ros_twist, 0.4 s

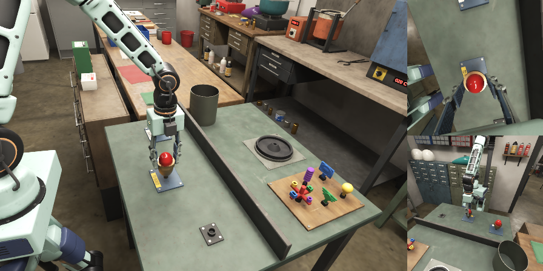R 405 148 88, 0 1 -100, 98 19 0, 57. Base. Camera 316 -476 635, 26 77 -58, 96 -27 8

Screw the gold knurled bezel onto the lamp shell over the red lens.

twist: {linear: {x: 0.002, y: -0.001, z: -0.003}, angular: {x: -0.01, y: 0.04, z: -2.05}}
gripper: {position: 0.051}
cmd_vel: {linear: {x: 0.000, y: 0.000}, angular: {z: 0.000}}
